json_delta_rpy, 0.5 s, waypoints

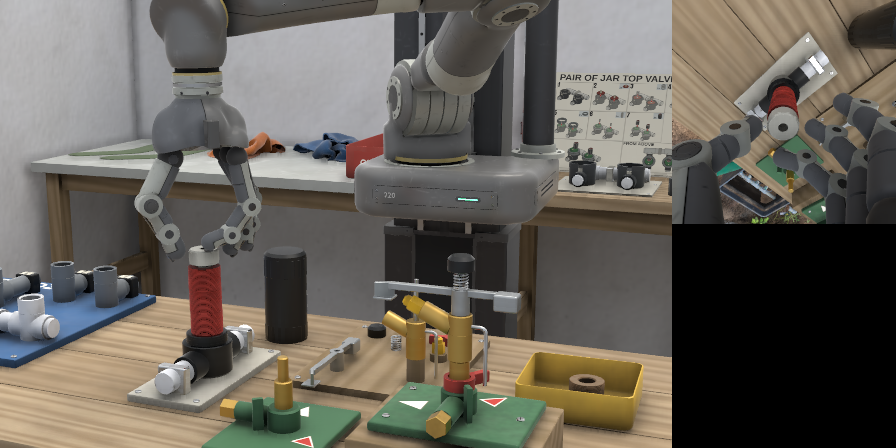R 590 -134 178, 0 1 -100, -68 73 0, 46, tips 0 -36 175, 30 61 183, 0 34 179, -30 -1 163. Camera 1679 459 456, -91 -35 -21, -36 93 -1

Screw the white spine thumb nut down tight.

{"arm": {"position": {"x": 0.8, "y": 0.4, "z": 5.0}, "rotation": {"roll": -0.3, "pitch": 0.1, "yaw": 59.5}, "grip": 0.31, "thumb": {"thumb_x": 0.0, "thumb_y": 0.0, "thumb_z": 0.9}, "index": {"index_x": 0.0, "index_y": 61.6, "index_z": -24.4}, "middle": {"middle_x": 0.0, "middle_y": 1.5, "middle_z": -0.4}, "ring": {"ring_x": 0.0, "ring_y": 121.4, "ring_z": -3.1}}}
